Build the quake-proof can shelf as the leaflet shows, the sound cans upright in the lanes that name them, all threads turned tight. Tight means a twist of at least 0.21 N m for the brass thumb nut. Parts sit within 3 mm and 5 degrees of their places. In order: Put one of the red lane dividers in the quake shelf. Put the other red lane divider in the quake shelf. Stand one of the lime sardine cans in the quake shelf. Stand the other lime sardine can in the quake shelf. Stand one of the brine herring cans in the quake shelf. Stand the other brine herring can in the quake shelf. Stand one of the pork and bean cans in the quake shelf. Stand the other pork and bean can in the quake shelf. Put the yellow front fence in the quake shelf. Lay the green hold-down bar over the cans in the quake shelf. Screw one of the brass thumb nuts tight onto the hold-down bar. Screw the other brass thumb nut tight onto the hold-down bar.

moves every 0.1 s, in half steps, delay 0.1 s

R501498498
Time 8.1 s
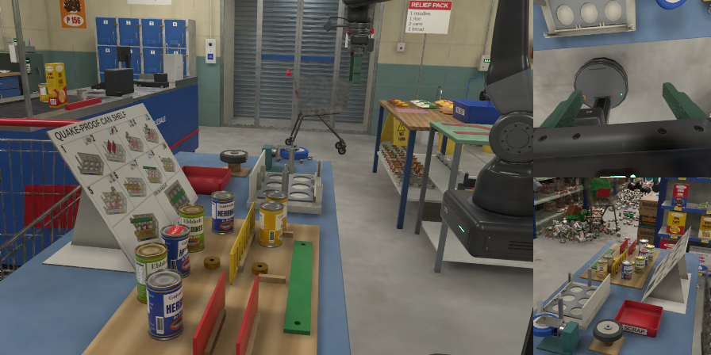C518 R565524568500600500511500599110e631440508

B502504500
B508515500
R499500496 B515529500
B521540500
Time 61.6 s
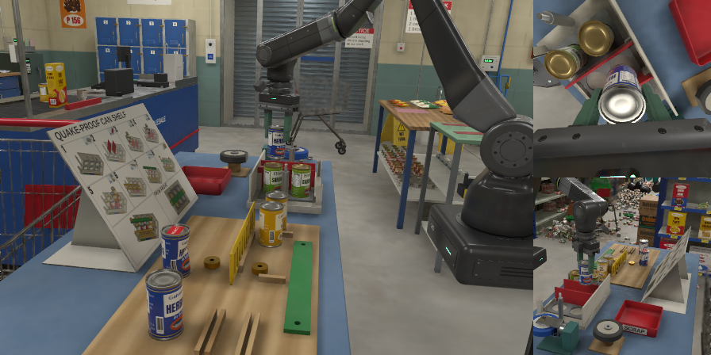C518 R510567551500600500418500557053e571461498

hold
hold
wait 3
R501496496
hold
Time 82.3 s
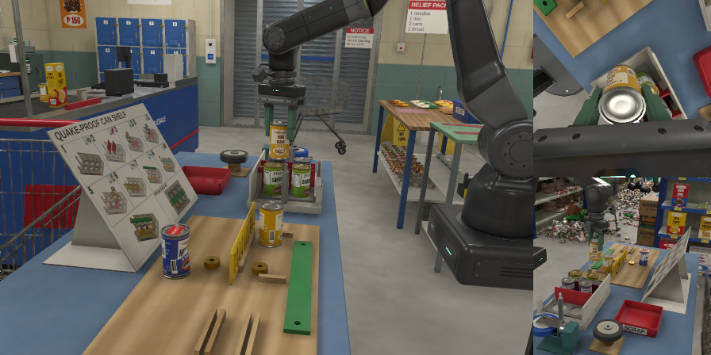C518 R510554519500600500418500557052e581451482

R508500625
R507504623
R507512623501500502500
R508518621
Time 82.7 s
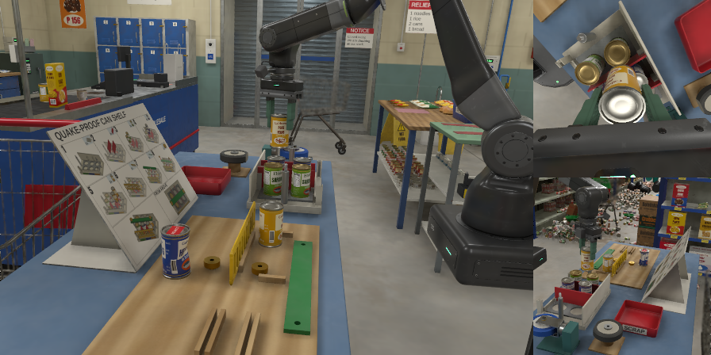C518 R512555547500600500418500557052e576457496

R507532608
R505542588
R503544553
R502538520
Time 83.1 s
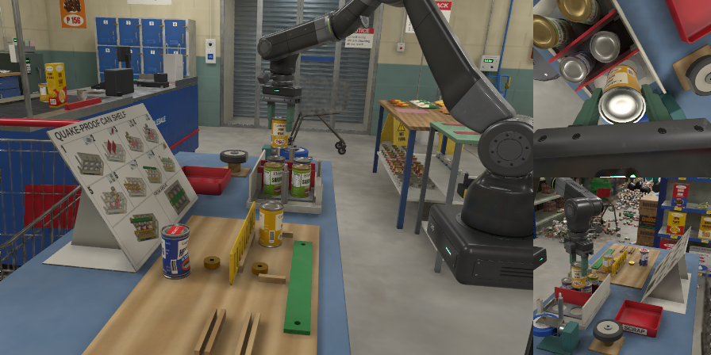C518 R513563569500600499418500557052e570466508

R502522501
hold
hold
hold
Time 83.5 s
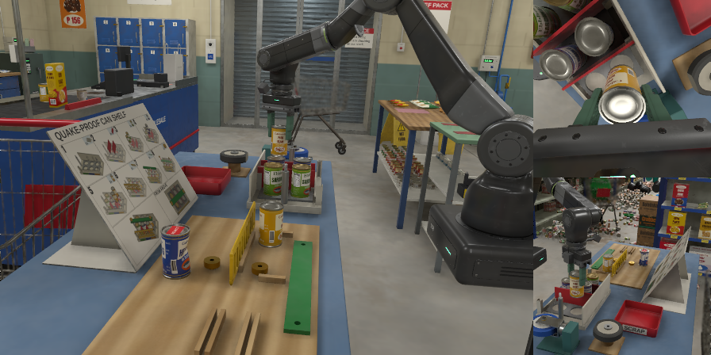C518 R513568570500600500418500557052e570468509

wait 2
R501496496
hold
R501496496
hold
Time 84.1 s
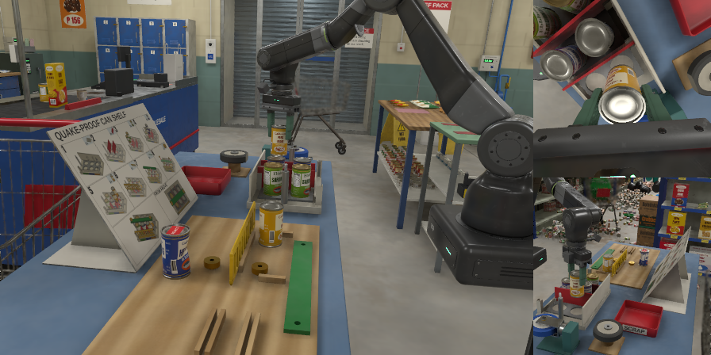C518 R512568570500600500418500557052e569468509

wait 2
R503514497
R503532497502500499500
R501548498
R501554498
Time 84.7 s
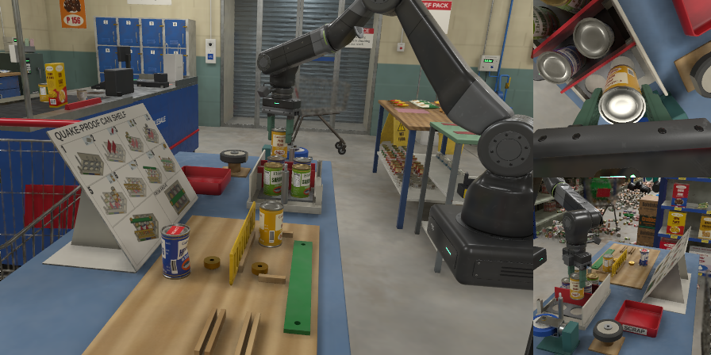C518 R513573570500600500418500557052e567470510

R501550498
R501540498
R501528498
R503520497
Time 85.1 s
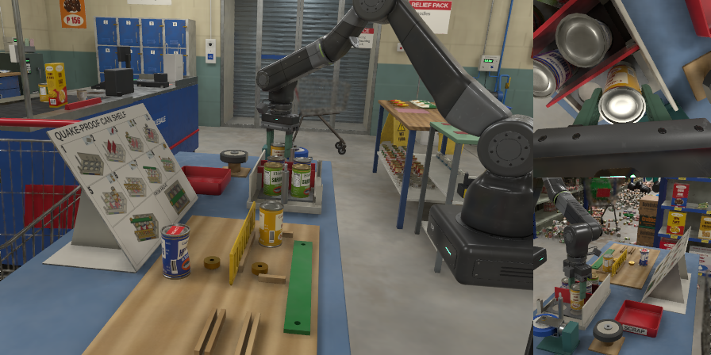C518 R513583570500600500418500557052e564474512

R501516498
R501514498
hold
hold
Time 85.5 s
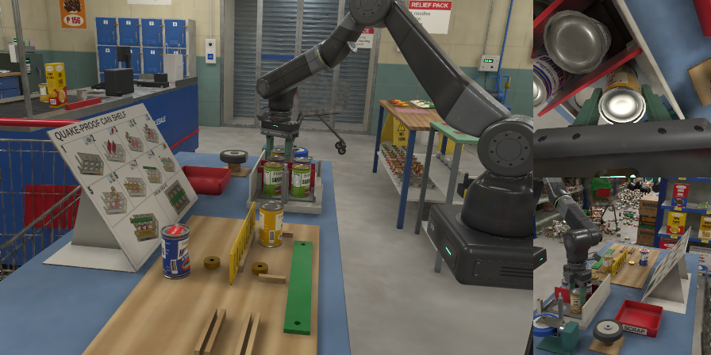C518 R513587570500600500418500557052e563475513

hold
R502498499500500500510
R502498499500500500507
hold
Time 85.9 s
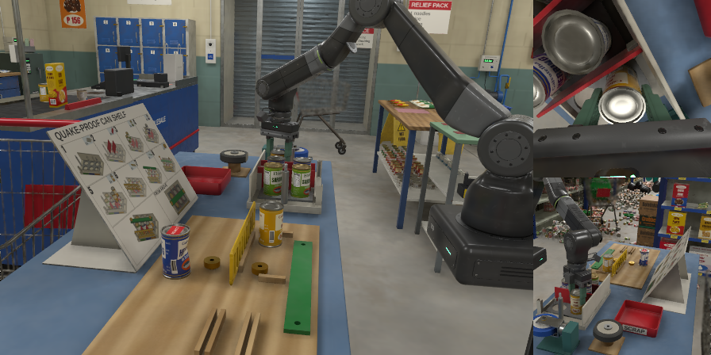C518 R513587570500600500418500557052e563475513

R501498498
R501496498
R501480498
R501458498
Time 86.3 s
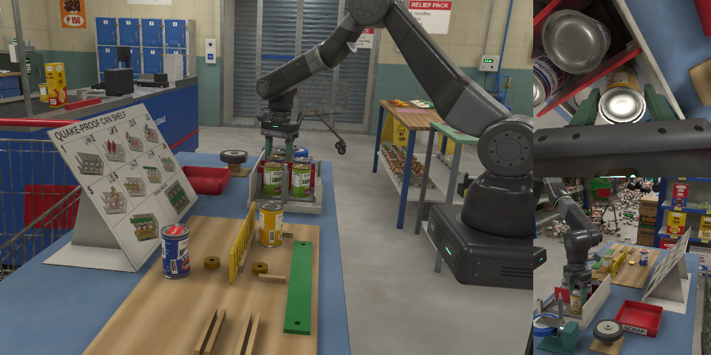C518 R512585570500600500418500557059e564475513

R502432493
R502416487500502500516
R500418465500506500500
R496430437500508500500
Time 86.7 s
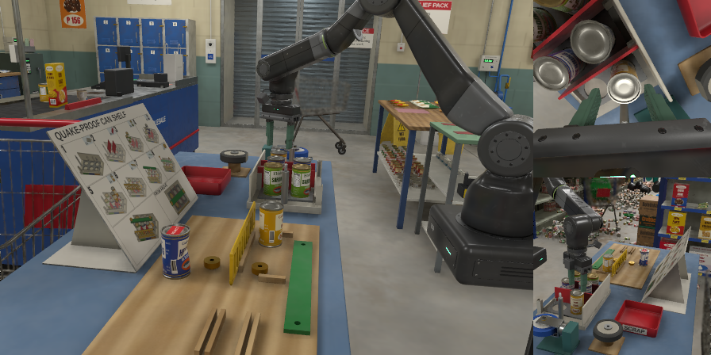C518 R512570566500600500419500559059e569467507

R494448410500512500500
R495466391500516500500
R495484383500516500500
R494494381500516500500
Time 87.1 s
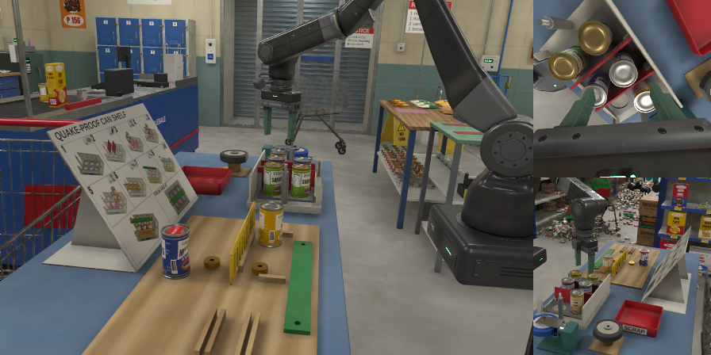C518 R511562544500600501426499567075e574457494

R494502381498516501500
R494506381498516501500
R493510383500516500500
R493514383500516500500
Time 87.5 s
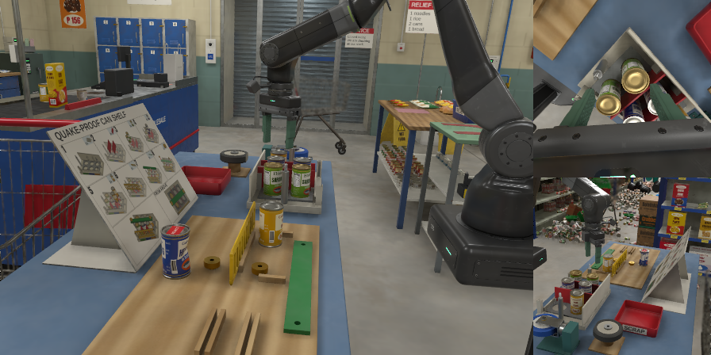C518 R509564518500600501435499576075e577453481

R495516383498516501500
R495516383498516501500
R495516383498516501500
R493518383498516501500
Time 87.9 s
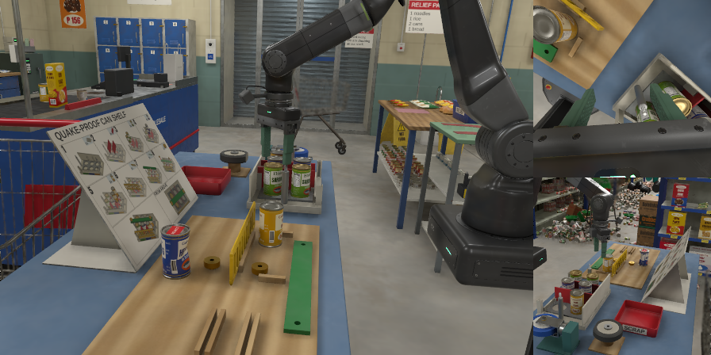C518 R508568493500600501445499583075e577451470

R493520385498516501500
R494520387500516500500
R496520403500514500500
R498520423498510501500
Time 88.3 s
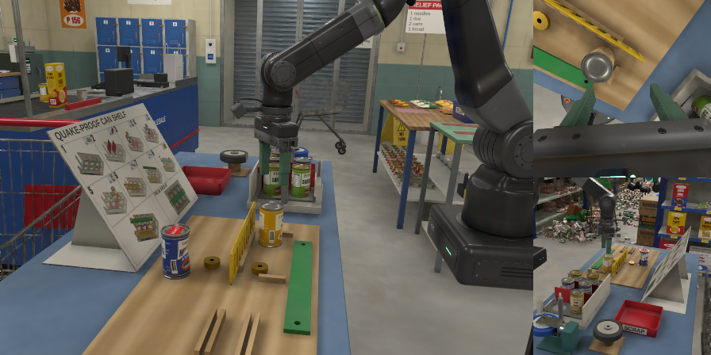C518 R506572468500600501455499589075e575452459

R500518456498506501500
R501514481
R500508494
R502502499
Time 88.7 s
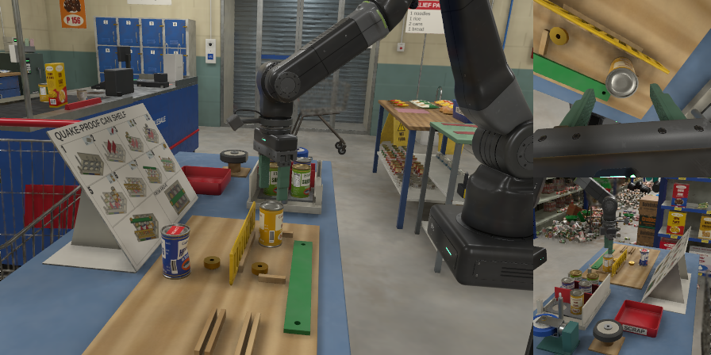C518 R506576462500600500457499590075e574454456

hold
hold
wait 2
R503500503
R501500504
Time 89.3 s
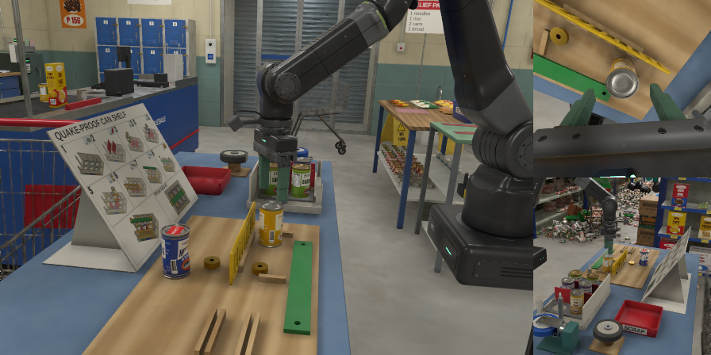C518 R506576462500600500457500590075e574454456

hold
R502498501
hold
hold
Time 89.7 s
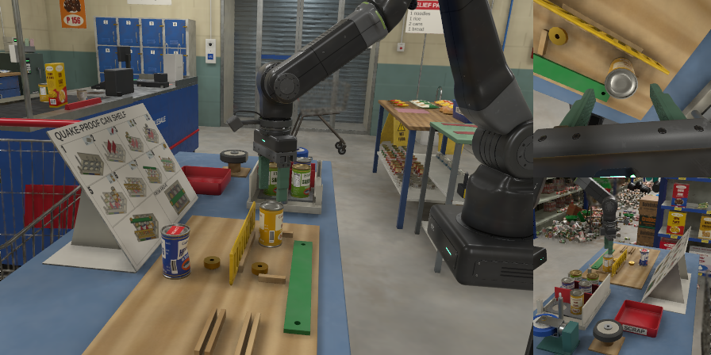C518 R506576462500600500457500590075e574454456

R502516499
R501536498
R499550498
R500552500
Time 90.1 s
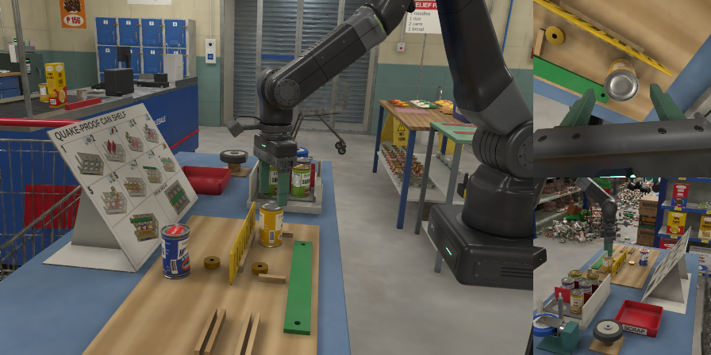C518 R506581462500600500457500590075e569457456

R502548501
R504538501500502500460
R502520501500502500460
R502504499500500500460
